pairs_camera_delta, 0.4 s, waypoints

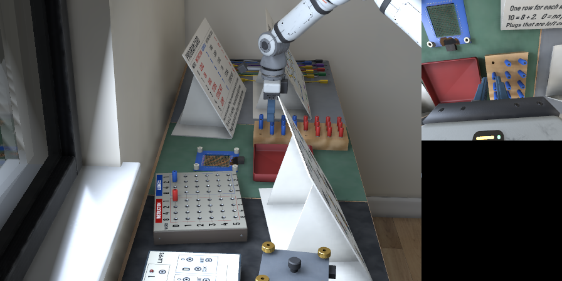R 177 -72 1976, 0 90 43, 9 -43 90, 18. Base. Camera 880, 0 -90 -43

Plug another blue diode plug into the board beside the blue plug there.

position x=+6 y=+5 z=+9 rotation rx=+0.0 ry=+0.1 rz=+0.3 grip=+1 | base forward=+0 left=+0 turn_left=+0.0
